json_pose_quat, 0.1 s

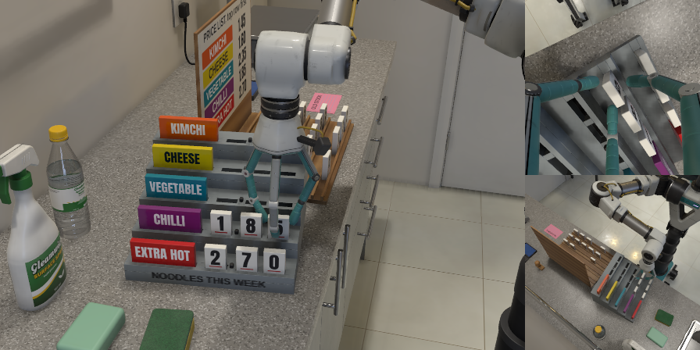R 446 -6 95, 0 1 -100, 80 60 1, 41, tips 0 -26 199, 23 14 200, -24 14 199. Base. Camera 227 921 728, 22 -84 -49, -97 -26 0
{"arm": {"position": [0.446, -0.006, 0.095], "rotation": [0.001, 0.447, 0.895, 0.003], "gripper": 0.041, "thumb": [0.000, -0.026, 0.199], "index": [0.023, 0.014, 0.200], "middle": [-0.024, 0.014, 0.199]}, "base": [0.000, 0.000, 0.000]}

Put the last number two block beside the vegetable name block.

{"arm": {"position": [0.446, -0.006, 0.110], "thumb": [0.000, -0.027, 0.199], "index": [0.024, 0.014, 0.199], "middle": [-0.023, 0.014, 0.200]}}
